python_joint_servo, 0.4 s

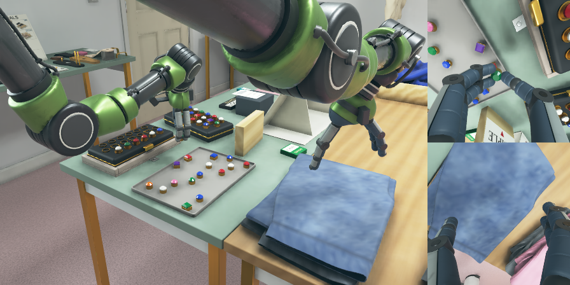R joints -13 58 32 25 -111 38, 723 -21 160, 19 6 -98, 91 -39 15, 126, tips 0 -75 146, 12 74 147, -12 74 147. L joints 17 18 88 -33 -83 -125, 574 430 87, 0 -1 -100, 27 96 -1, 7, tips 0 11 144, 12 -13 146, -12 -12 146. Torso joints 615. Camera 108 -409 503, 52 74 -42, 82 -57 -1
right.servo_j([-0.234, 1.013, 0.554, 0.430, -1.935, 0.664])
right.gripper.move(0.126)
right.move_thumb(0.000, -0.075, 0.146)
right.move_index(0.012, 0.074, 0.147)
right.move_middle(-0.012, 0.074, 0.147)
left.servo_j([0.293, 0.317, 1.538, -0.571, -1.454, -2.184])
left.gripper.move(0.007)
left.move_thumb(0.000, 0.011, 0.144)
left.move_index(0.012, -0.013, 0.146)
left.move_middle(-0.012, -0.012, 0.146)
torso.move(0.615)

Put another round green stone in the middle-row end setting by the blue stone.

left.servo_j([0.510, 0.469, 1.305, -0.525, -1.302, -2.267])
left.gripper.move(0.000)
left.move_thumb(0.000, 0.001, 0.140)
left.move_index(0.012, -0.005, 0.143)
left.move_middle(-0.012, -0.002, 0.142)
